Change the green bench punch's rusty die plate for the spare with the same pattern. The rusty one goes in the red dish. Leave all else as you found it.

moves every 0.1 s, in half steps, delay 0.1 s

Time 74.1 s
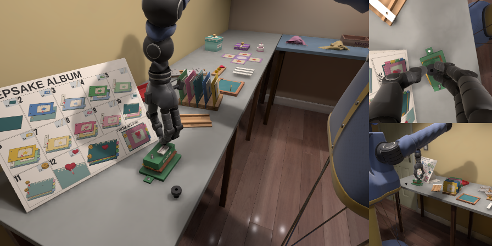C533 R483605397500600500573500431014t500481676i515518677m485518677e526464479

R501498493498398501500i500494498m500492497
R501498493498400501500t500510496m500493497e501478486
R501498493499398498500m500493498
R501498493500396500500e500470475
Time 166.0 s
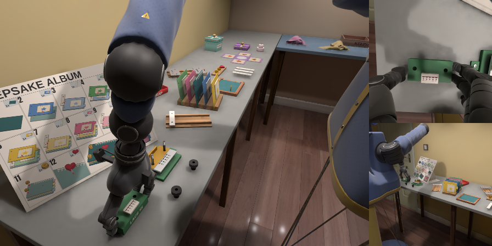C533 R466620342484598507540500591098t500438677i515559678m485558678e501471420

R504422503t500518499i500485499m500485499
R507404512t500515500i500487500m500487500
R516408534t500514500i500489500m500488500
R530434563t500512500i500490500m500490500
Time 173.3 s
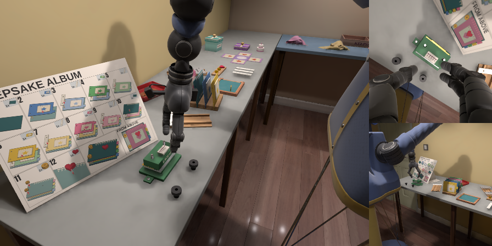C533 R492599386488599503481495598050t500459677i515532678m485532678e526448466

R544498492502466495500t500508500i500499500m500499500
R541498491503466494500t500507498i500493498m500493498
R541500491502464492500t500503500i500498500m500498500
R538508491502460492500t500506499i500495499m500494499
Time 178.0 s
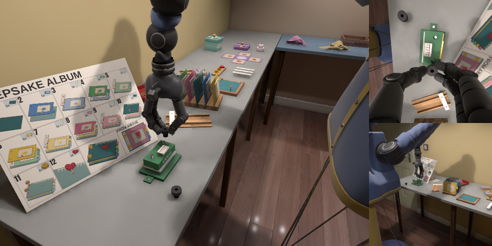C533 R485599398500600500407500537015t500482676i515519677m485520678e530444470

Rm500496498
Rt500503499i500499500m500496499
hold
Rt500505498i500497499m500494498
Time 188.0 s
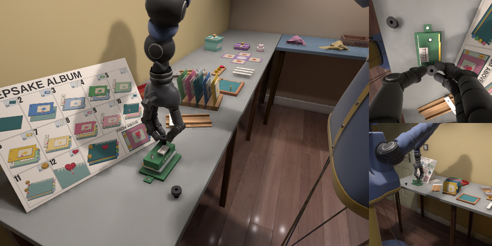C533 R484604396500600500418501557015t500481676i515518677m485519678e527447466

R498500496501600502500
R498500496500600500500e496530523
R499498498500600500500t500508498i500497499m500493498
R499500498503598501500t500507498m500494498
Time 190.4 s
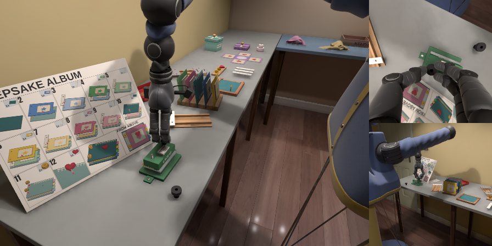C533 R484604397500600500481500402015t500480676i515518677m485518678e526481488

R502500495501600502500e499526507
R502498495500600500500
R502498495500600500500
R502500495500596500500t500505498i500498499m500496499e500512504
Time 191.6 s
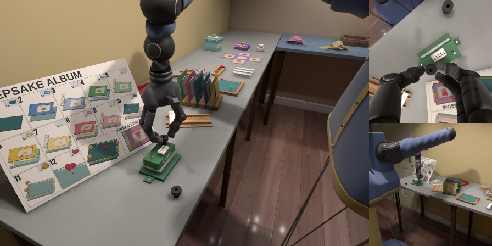C533 R484604396500600500417500445025t500476677i515523677m485523678e526482488

R500498500500400500500t500499500e502480495
R499498498500400500500t500499500i500501501
R498496496499402498500i500501500
R499498498499400498500e503480496
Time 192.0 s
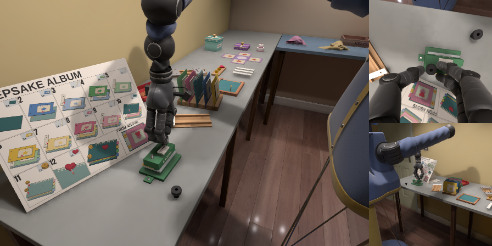C533 R484604397500600500474500404027t500475677i515524678m485524678e526477486

R499498498500400500500
R501498497500400500500e501476490
R500498496500400500500
R498496496500400500500e500476488
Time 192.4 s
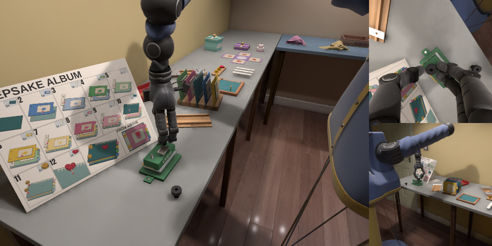C533 R483604397500600500544500410027t500474677i515524678m485524678e526472484

R498498496500400500500
R500496496500400500500e500474488
R503498496499402498500
R502496495499400498500e502474487
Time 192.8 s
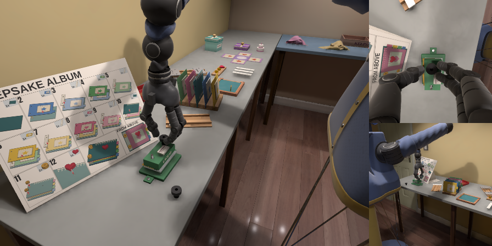C533 R483604396500600500593500462027t500474677i515524678m485524678e526467481

R501498497500402500500
R500498496500400500500e500474484
R502498495500400500500
R502498495500400500500e500476484
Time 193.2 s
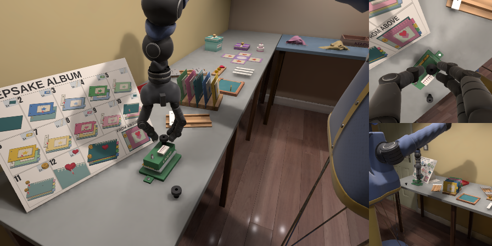C533 R483604396500600500597500524027t500474677i515524678m485524678e526461477

R503498496499398498500e503474485
R504496498499398498500
R504496495498398501500e504472482
R504498498498398501500
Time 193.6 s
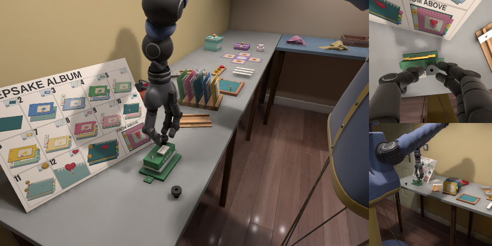C533 R483604396500600500548499588027t500474677i515524678m485524678e526455473

R504498498500396500500
R504498498499396498500e502476478
R502498499500394500500
R502498499500398500500
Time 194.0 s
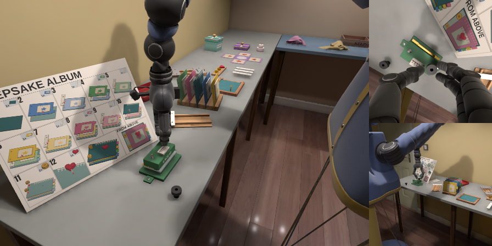C533 R484604395500600500484500599027t500474677i515524678m485524678e527449468

R504500498500400500500t500502500i500498500m500499500e501476477
R502500499499410498500t500505500i500495500m500495500
R502500499499424498500t500505500
R502500499500450500500t500501500i500499500m500499500
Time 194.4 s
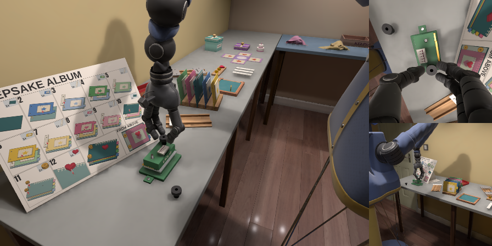C533 R484604396500600500418500557024t500476677i515523678m485523678e527443463

Rt500507497i500495498m500495498
R501498497500494500500t500513495i500491497m500491497
Rt500512496m500492497
Rt500511496m500491497
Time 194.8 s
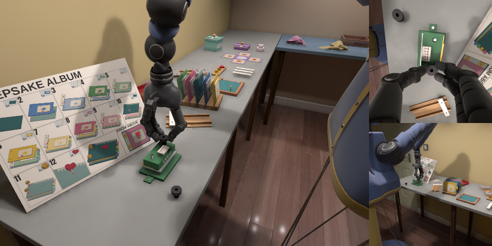C533 R484604396500600500407500536017t500480676i515519677m485520677e527442461

R501498497500502500500t500510496m500492497
R501498497500520500500
R501498497501548502500t500510497m500492498e497514511
R498498496501574502500t500509497
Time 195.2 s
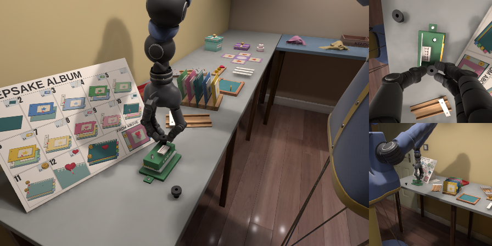C533 R484604396500600500407500538016t500481676i515518677m485519677e527443462

R498498496500592500500t500511496
R498498496500602500500i500492498m500491497e497534527
R498498496503606501500t500513495i500491497m500490496
R498498496503606501500t500511496i500492498m500491497
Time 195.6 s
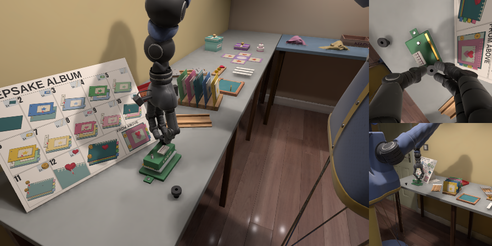C533 R484604396500600499449501586015t500481676i515518677m485519678e527447467

R498498496501604502500i500494498m500492498e497534527
R499498498501604502500t500509497m500493498
R499498498500604500500i500495498e496532523
R499498498500606500500t500507498m500494498
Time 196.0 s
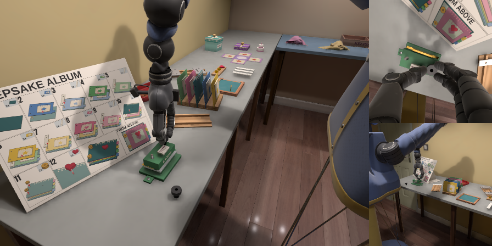C533 R483604395500600500522500598015t500481676i515518678m485519678e526454472

R499498498501602502500t500507498i500496499m500495498
R502500499503602501500t500506498e497532520
R502498499502600499500t500505498i500497499m500496498
R501500497500600500500m500496499e499530519
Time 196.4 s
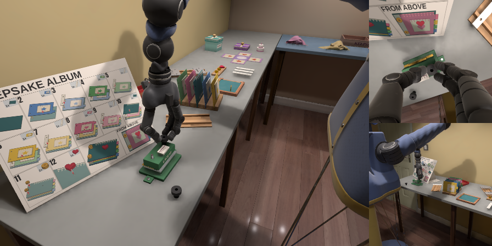C533 R483604396500600500583500556016t500480676i515518678m485519678e526460476

R502498499501600502500t500504498m500497499
R502498499501600502500t500505498m500496499
R502500499502600499500t500506498i500496498m500495498e498534517
R502498499500600500500t500508497i500495498m500494498
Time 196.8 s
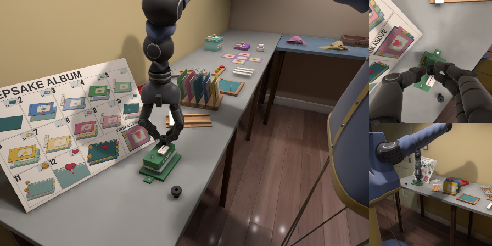C533 R483604396500600500600500497016t500480676i515518678m485519678e526466480

R501498497500600500500t500509497i500495498m500494498e500526513
R504498498500600500500i500494498
R503498496502598499500m500494498
R503498496502598499500e498528513
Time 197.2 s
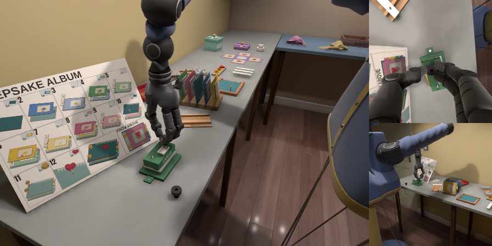C533 R483605397500600500566500425015t500480676i515518677m485519678e526471483

R503498496500602500500
R503498496501600502500e501528515
R503498496501600502500
R503498496500600500500t500508498i500496499e500524509
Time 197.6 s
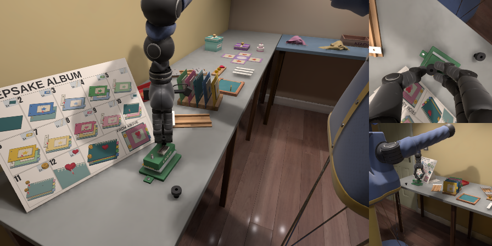C533 R484605397500600500500500400015t500480676i515518677m485518677e526477486

R503498496500600500500
R502498495500600500500t500507498m500496499
R502500495500600500500t500506498i500497499e499528507
R502500495500600500500t500505498i500498499m500497499
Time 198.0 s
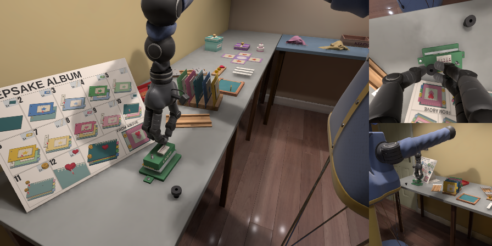C533 R484605397500600500434500425015t500480677i515518678m485518678e526482488

R502498495501596502500t500503499i500499500m500498500e499512503
R502498495501584502500t500501500m500499500e500480491
R502498495500558500500t500499500i500501500m500501500
R500496496500504500500t500498500i500502500m500502500e502484495
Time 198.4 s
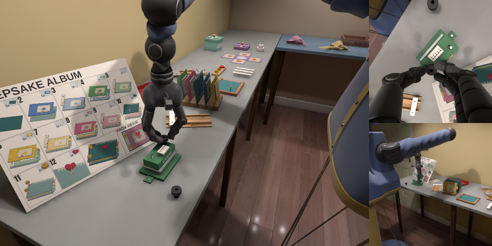C533 R484605396500600500401500483017t500479677i515518678m485519678e526482488

R502496499500452500500t500497500i500504500m500504500
R500494500500418500500t500496500i500505500m500504500
R500496500499404498500m500504500e503480496
R500496500499400498500t500498500m500502500
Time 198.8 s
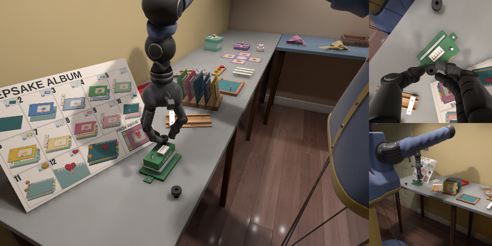C533 R484604396500600500405500470022t500477677i515521678m485522678e526479486

R500496500500402500500
R499498498500400500500i500501500e502478492
R499498498500400500500
R499496498500402500500
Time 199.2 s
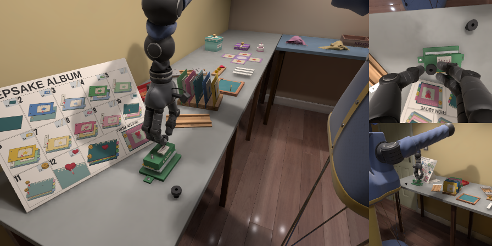C533 R484604397500600500456500410027t500474677i515524678m485524678e526473484

R499498498500406500500e500498500
R499498498500408500500
R498498496500404500500
R500498496500402500500e500478487
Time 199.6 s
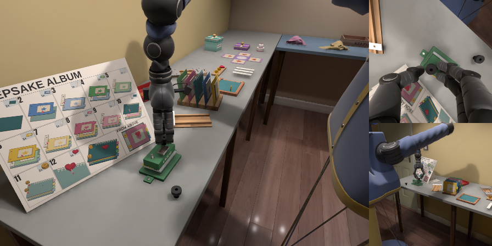C533 R483604397500600500523500403027t500474677i515524678m485524678e526471483

R500498496500400500500
R500498496500400500500e500474484
R500496496499400498500
R501496497500400500500
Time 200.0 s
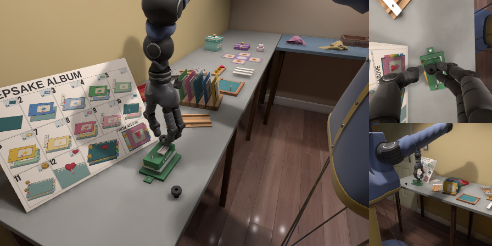C533 R483604396500600500581500442027t500474677i515524678m485524678e526465480

R501498497500400500500e500480487
R500498496500400500500e499474482
R502498495500400500500
R502498495500400500500e501474481
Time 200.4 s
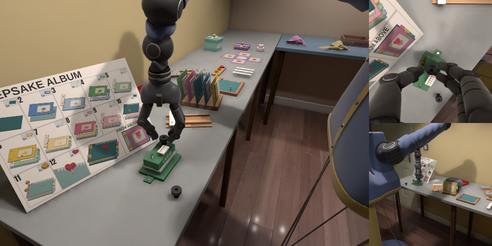C533 R483604396500600500599500510027t500474677i515524678m485524678e526460476

R503498496499398498500
R503496496499396498500e503472480
R504498498500398500500
R503496496500396500500e502472478
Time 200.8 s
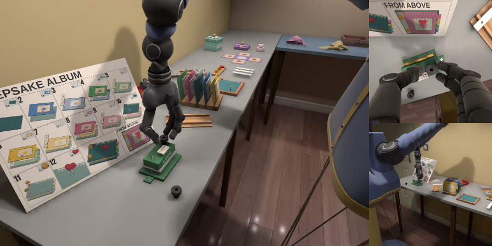C533 R483604396501600500573499568027t500474677i515524678m485524678e526454472

R503498496500394500500
R503498496500396500500e502472478
R504498498499396498500
R504496498499396498500e503472476
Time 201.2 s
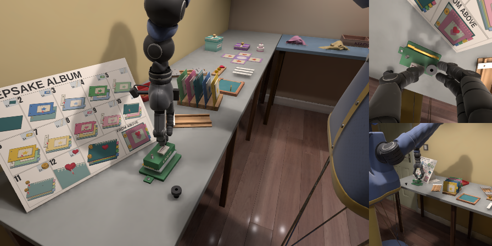C533 R483604395500600501497499600027t500474677i515524678m485524678e527447466

R503498501499396498500
R502500499500396500500t500502499m500499500
R502500499498404501500t500506499i500496500m500495500e503478476
R502502499500418500500
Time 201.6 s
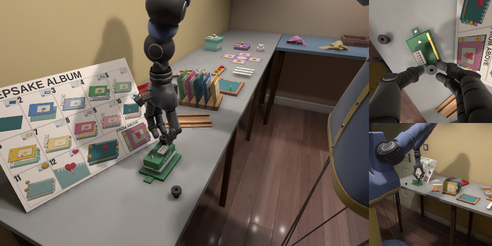C533 R484604396500600500430500571027t500475677i515524678m485524678e527442461

R502500499500446500500t500504500i500496500m500496500
R502498499500476500500t500504499i500497499m500496499
R502498499500494500500t500514495i500491497m500489496
Rt500522490i500485494m500483493
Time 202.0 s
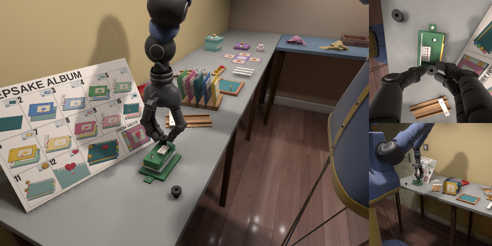C533 R484605396500600500407500537019t500479677i515520678m485520678e528438457

Rt500515493i500490496m500488495
R499498498500518500500t500513495i500491497m500488496
R498498496500544500500t500514495i500491497
R500498496500570500500t500509497i500494499m500492498e495548549
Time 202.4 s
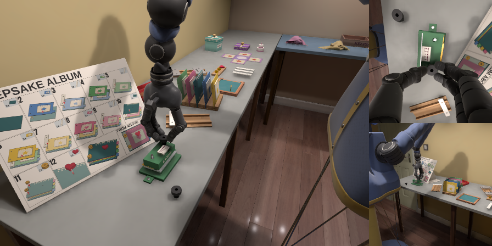C533 R484605396500600500409500540015t500481675i515518677m485519677e527439457

R498498496501588502500t500511496i500493498m500491497e493560558
R498500496501598502500t500512495m500489496
R498500496502604499500m500490496
R498498496502604499500t500511496i500494498m500491497
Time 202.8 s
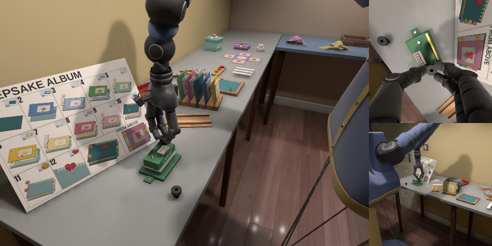C533 R484605396500600500439500579015t500481676i515518677m485519678e527448467

R498498496501604502500t500510496i500495498m500492497e497532524
R499500498501604502500t500509497
R499500498501604502500m500492498
R499498498502604499500e497532520
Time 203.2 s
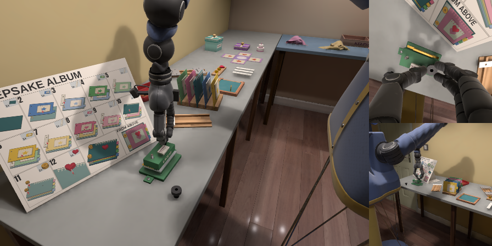C533 R483605395500600500519500598015t500481676i515518677m485519678e526454472

R499498498502602499500
R501498497503600501500e497526515
R502500499501602502500t500508497i500496499m500492497
R502500499501600502500m500493497
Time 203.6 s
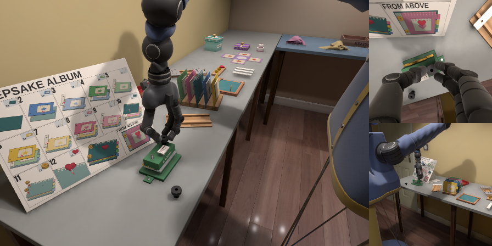C533 R483605396500600500575500566015t500481676i515518677m485519678e526460476

R502498499500598500500t500507498e500532521
R502500499502598499500m500494498
R502498499502600499500t500508497e499528514
R502498499500600500500t500508497i500497499
